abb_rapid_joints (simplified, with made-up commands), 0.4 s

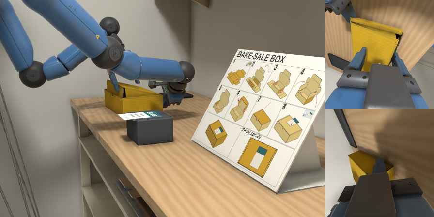R joints -9 41 41 51 -73 4, 666 47 894, 9 76 -64, -7 -64 -77, 0. L joints -14 16 111 -2 -111 -83, 538 109 976, 27 -3 -96, -96 11 -28, 76. Torso joints 705. Base. Camera -133 -1301 1196, 50 84 -20, 86 -51 -1
T_ROB_R: MoveAbsJ [-9.3,40.7,41.3,50.6,-72.7,3.8], v10, fine, tool0;
T_ROB_R: g_MoveTo 0.0;
T_ROB_L: MoveAbsJ [-14.1,15.5,111.2,-2.1,-110.9,-83.4], v10, fine, tool0;
T_ROB_L: g_MoveTo 76.2;
Set_torso [705.4];
Set_base [0.0,0.0,0.0];

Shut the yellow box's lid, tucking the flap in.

T_ROB_R: MoveAbsJ [-9.4,40.4,41.5,50.6,-72.8,3.9], v10, fine, tool0;
T_ROB_R: g_MoveTo 0.3;
T_ROB_L: MoveAbsJ [-14.1,16.3,107.9,-2.0,-111.0,-82.8], v40, fine, tool0;
T_ROB_L: g_MoveTo 75.2;
Set_base [-0.1,0.0,0.0];
